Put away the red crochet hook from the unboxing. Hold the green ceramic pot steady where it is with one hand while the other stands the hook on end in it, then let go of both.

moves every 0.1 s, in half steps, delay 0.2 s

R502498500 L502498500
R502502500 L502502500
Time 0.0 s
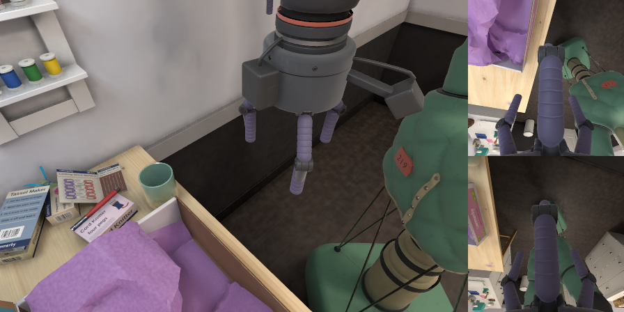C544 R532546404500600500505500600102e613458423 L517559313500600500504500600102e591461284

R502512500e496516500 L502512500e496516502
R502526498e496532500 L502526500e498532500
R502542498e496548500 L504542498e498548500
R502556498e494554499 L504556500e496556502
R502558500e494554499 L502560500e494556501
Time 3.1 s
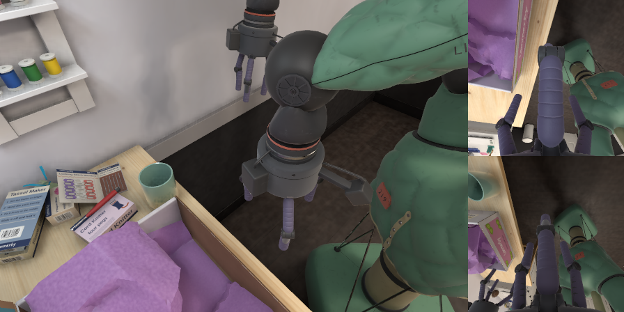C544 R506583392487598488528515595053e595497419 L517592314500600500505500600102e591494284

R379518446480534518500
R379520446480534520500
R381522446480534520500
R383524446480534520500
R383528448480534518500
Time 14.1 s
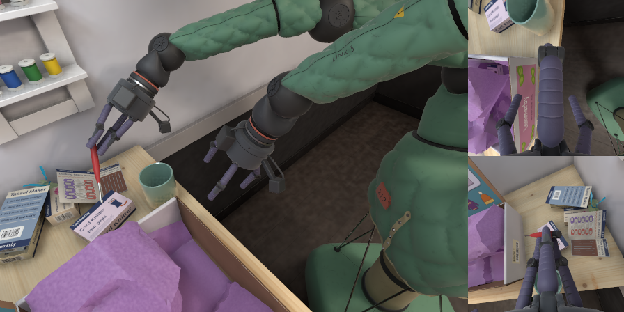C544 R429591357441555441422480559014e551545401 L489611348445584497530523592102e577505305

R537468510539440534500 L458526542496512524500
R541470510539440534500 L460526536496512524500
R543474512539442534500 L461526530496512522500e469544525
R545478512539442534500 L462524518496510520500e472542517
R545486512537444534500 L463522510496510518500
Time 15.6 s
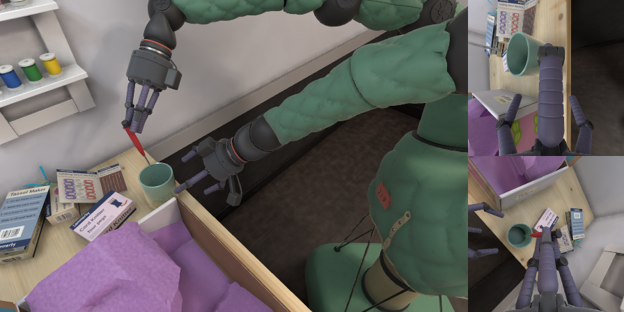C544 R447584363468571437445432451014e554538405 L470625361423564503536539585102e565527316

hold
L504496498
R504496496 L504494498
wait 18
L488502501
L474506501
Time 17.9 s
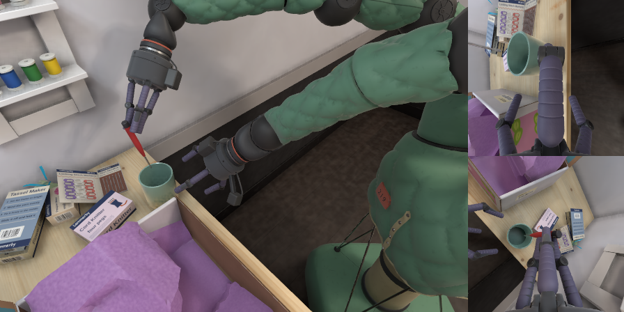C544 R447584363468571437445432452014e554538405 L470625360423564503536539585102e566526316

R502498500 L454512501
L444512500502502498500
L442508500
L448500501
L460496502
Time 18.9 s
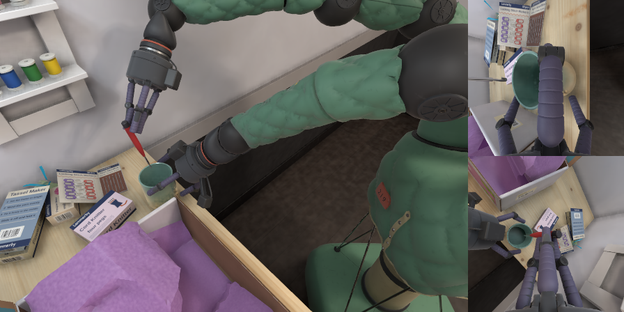C544 R447584363468571437445432452014e554538405 L454628361424565504537538585102e557535318

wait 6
L502496500500500500488
hold
hold
L502498498
hold
hold
hold
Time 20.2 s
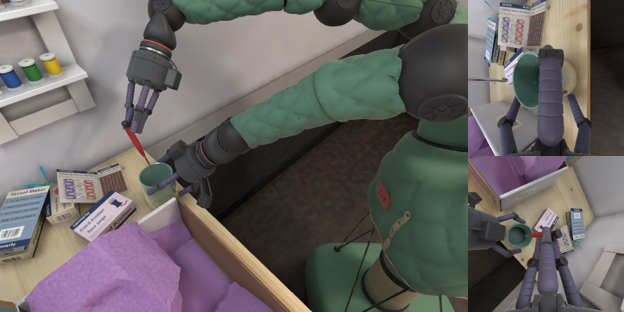C544 R447584363468571437445432452014e554538405 L454627361424564504537538585095e557535318

L502498498500500500495
hold
hold
hold
hold
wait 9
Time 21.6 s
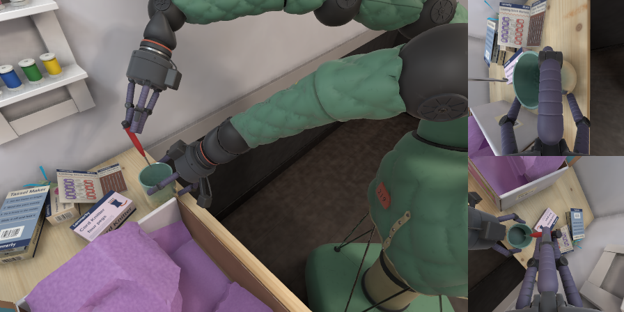C544 R447584363468571437445432452014e554538405 L454627361424565504537538585094e557534318

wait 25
R502510498
R500526498
R498546498
R496558500500500502500
R496568500
R496572500
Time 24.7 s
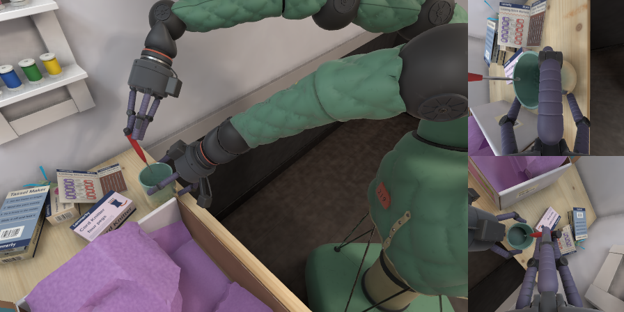C544 R446590363468571437445432451014e554540405 L454627361424565504537538585094e557534318

R496568498
R496560500
R496548500
R498538498
R498526498
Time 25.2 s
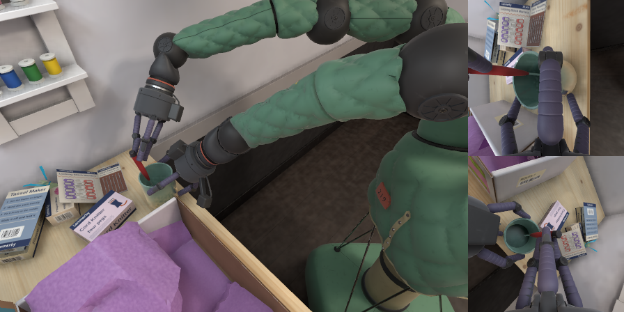C544 R445604363468571437445432451014e551547405 L454627361424565504537538585094e557534318

R498518496
hold
hold
hold
hold
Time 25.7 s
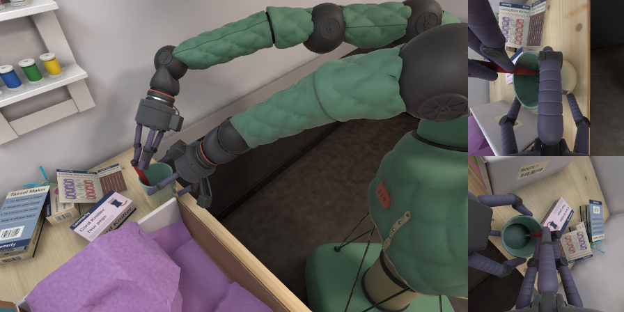C544 R444611362468571437445432451014e550552405 L454627361424565504537538585094e557534318

R504496500500498500514
hold
hold
R502496498
hold
hold
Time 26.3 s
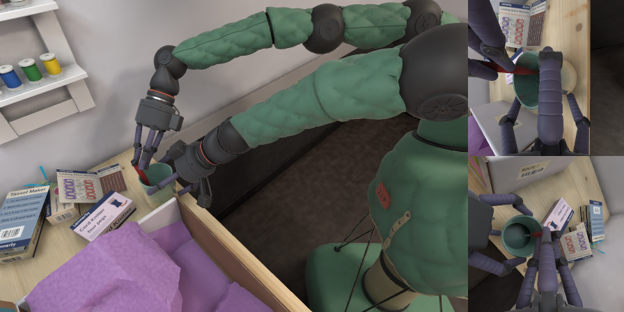C544 R444611363468571437446432451015e550552405 L454627361424565504537538585094e557534318

hold
hold
R507488507 L500498498500500500510
R511480515
R515464528
R523456536
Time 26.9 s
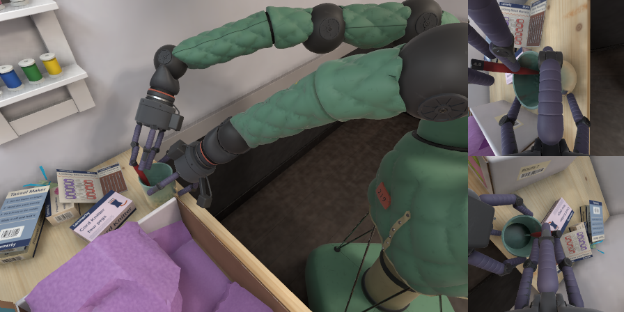C544 R444610363468571437446432451028e550552405 L454627361424565504537538585094e557534318

R526440545
R529428549 L502494500500500502500
R527422549
R526426543 L504496500
R523434536 L514496497
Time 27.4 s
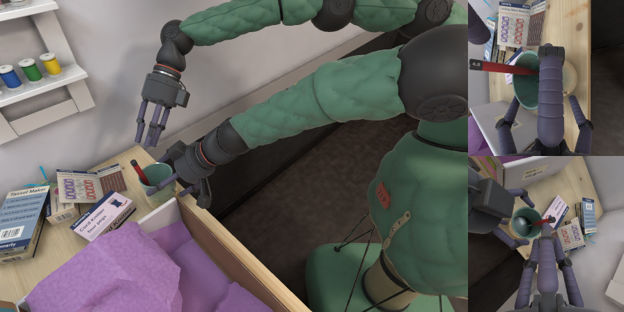C544 R449599372468570437446432451028e555542411 L454628361424565504537538585102e557535318

R517444528 L530496497
R516454522 L557494496
R513466515 L577490496
R509478509 L589480495
L593470495
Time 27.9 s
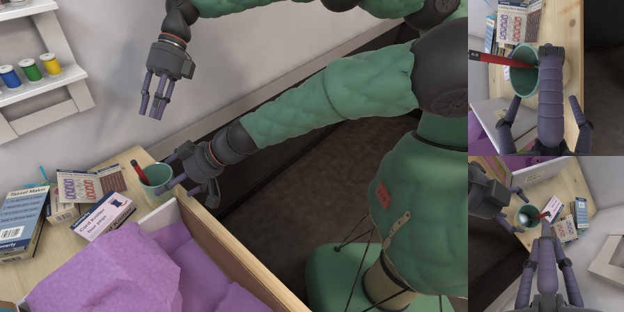C544 R453586380468571437446432451028e559534415 L460627361424564504537538585102e560533318

L585464496
R502498498 L571464495
L555468495
L541474496
L524484498
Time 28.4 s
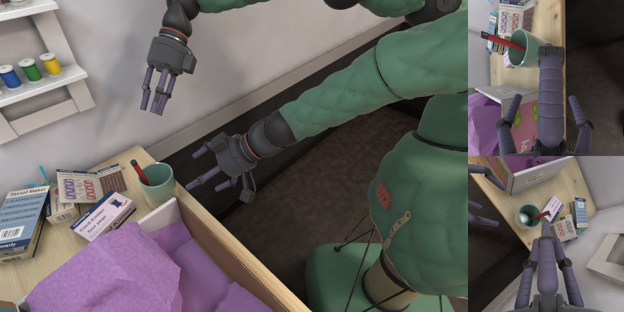C544 R453584381469571437446432451028e560533416 L478621360423564504537538585102e571522314

L512490499
L504496498
hold
hold
hold
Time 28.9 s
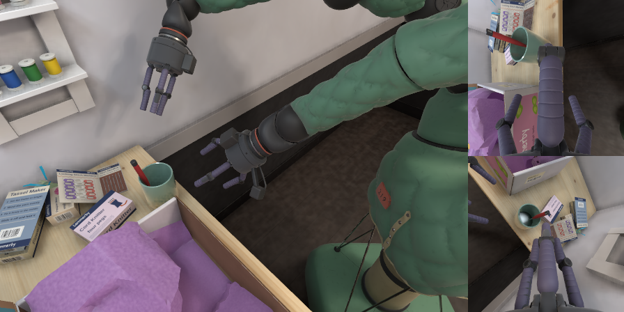C544 R453584381469571437446432451028e560533416 L482619360424564504537538585102e574519313

hold
hold
hold
hold
hold
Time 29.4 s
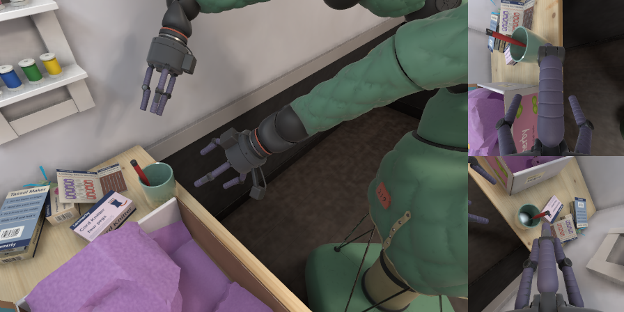C544 R453584381468571437446432451028e560533416 L482619360424564504537538585102e574519313

done
